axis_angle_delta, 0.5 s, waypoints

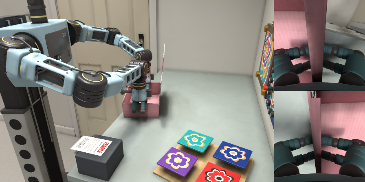R 438 6 20, 0 0 -100, 2 100 0, 4, tips 19 -12 106, 19 8 101, -19 9 102, -19 -11 102. L 440 247 6, 1 0 -100, 1 100 0, 4, tips 19 9 105, 19 -11 103, -19 -11 103, -19 9 103. Base. Camera 549 -852 517, -13 91 -40, 99 12 -5

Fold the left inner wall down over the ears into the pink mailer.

right position: -0.1 0.0 -1.0; rotation: -0.34 0.66 0.67 0.6; gripper: 0.0; thumb: 0.0 0.4 -0.4; index: 0.0 -0.6 -0.2; middle: 0.0 -0.6 -0.3; ring: 0.0 0.9 -0.3
left position: 0.1 0.1 -0.4; rotation: -0.37 0.22 -0.90 0.2; gripper: 0.0; thumb: 0.0 -0.5 -0.2; index: 0.0 0.5 -0.1; middle: 0.0 0.5 -0.1; ring: 0.0 -0.8 -0.3
base: 0.0 0.0 0.0
